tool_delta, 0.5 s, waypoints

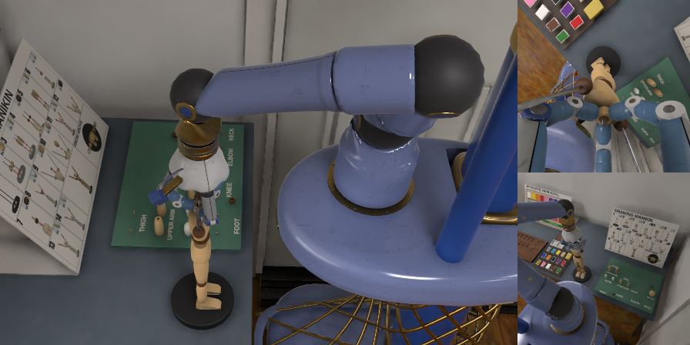R -57 869 685, 0 100 1, -37 -1 93, 12, tips 0 -15 132, 13 7 131, -11 6 132. Base. Camera 1160, 3 75 66, 100 -5 0

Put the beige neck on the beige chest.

R500500502500499500505t500498500i503502501m497501501 B500500500
